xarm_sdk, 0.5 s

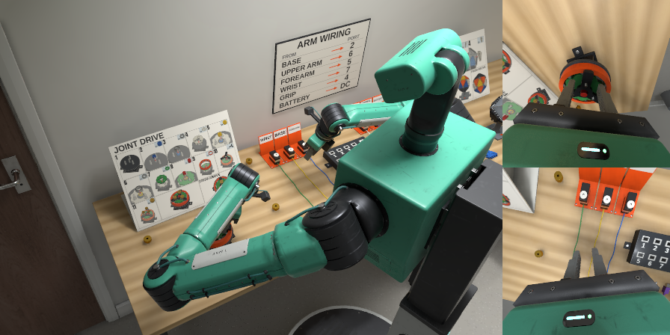R 473 -223 945, 34 3 -94, 8 -100 0, 23. L 491 182 904, 23 21 -95, -68 73 0, 44. Base. Camera -191 769 1996, 50 -52 -69, -72 -70 1
right.set_servo_cartesian([473.2, -223.0, 945.3, 179.9, -19.9, 4.6])
right.set_gripper_position(178)
left.set_servo_cartesian([491.0, 182.0, 904.4, -179.8, 18.0, -136.9])
left.set_gripper_position(340)
base.move(0.0, 0.0, 0.0)

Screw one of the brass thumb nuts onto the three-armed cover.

right.set_servo_cartesian([473.2, -222.8, 945.2, 179.9, -19.9, 4.7])
left.set_servo_cartesian([565.9, 252.8, 910.7, -176.6, 11.5, -121.1])
